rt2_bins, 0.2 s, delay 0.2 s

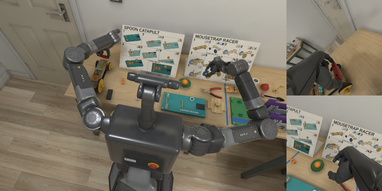R 516 -279 209, 0 41 -91, 100 0 0, 19, tips 15 23 124, 15 71 126, 6 43 74, -10 41 66, -22 40 59. L 602 408 111, 0 2 -100, -13 -99 -2, 36, tips 15 -12 124, 15 -82 125, 6 -45 63, -10 -42 56, -22 -41 51. Base. Camera -267 -39 1023, 55 10 -83, 21 -98 2

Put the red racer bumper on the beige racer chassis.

0 128 128 128 128 128 128 205 128 128 128 128 128 128 128 128 128 128 128 128 128 128 128 127 128 128 128 127 130 199 128 128 128 128 128 128 128 128 128 128 128 128 128 128 128 128 128 128
